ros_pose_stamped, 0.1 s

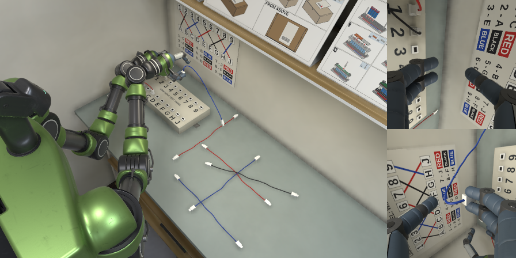R 703 288 306, 82 -1 -58, -58 3 -82, 38, tips 0 -28 145, 12 27 147, -12 27 147. L 756 485 173, 77 3 -64, 64 1 77, 37, tips 0 28 146, 12 -26 147, -12 -26 147. Base. Camera 4 -576 1218, 43 49 -76, 75 -66 0
right_pose: {position: {x: 0.7032, y: 0.2881, z: 0.3056}, orientation: {x: -0.617, y: 0.638, z: -0.325, w: 0.326}}
right_gripper: {position: 0.0378}
right_thumb: {thumb_x: 0.0000, thumb_y: -0.0280, thumb_z: 0.1454}
right_index: {index_x: 0.0115, index_y: 0.0271, index_z: 0.1467}
right_middle: {middle_x: -0.0115, middle_y: 0.0267, middle_z: 0.1466}
left_pose: {position: {x: 0.7562, y: 0.4855, z: 0.1726}, orientation: {x: 0.632, y: 0.649, z: 0.306, w: 0.293}}
left_gripper: {position: 0.0371}
left_thumb: {thumb_x: 0.0000, thumb_y: 0.0278, thumb_z: 0.1456}
left_index: {index_x: 0.0115, index_y: -0.0263, index_z: 0.1469}
left_middle: {middle_x: -0.0115, middle_y: -0.0264, middle_z: 0.1465}
base: {forward: 0.0000, left: 0.0000, turn_left: 0.000}

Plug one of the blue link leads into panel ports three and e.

right_pose: {position: {x: 0.6988, y: 0.2998, z: 0.3563}, orientation: {x: -0.626, y: 0.635, z: -0.324, w: 0.316}}
right_gripper: {position: 0.0379}
right_thumb: {thumb_x: 0.0000, thumb_y: -0.0278, thumb_z: 0.1460}
right_index: {index_x: 0.0115, index_y: 0.0276, index_z: 0.1467}
right_middle: {middle_x: -0.0115, middle_y: 0.0277, middle_z: 0.1466}
left_pose: {position: {x: 0.7387, y: 0.4869, z: 0.2060}, orientation: {x: 0.628, y: 0.659, z: 0.300, w: 0.287}}
left_gripper: {position: 0.0367}
left_thumb: {thumb_x: 0.0000, thumb_y: 0.0277, thumb_z: 0.1457}
left_index: {index_x: 0.0115, index_y: -0.0261, index_z: 0.1473}
left_middle: {middle_x: -0.0115, middle_y: -0.0266, middle_z: 0.1465}
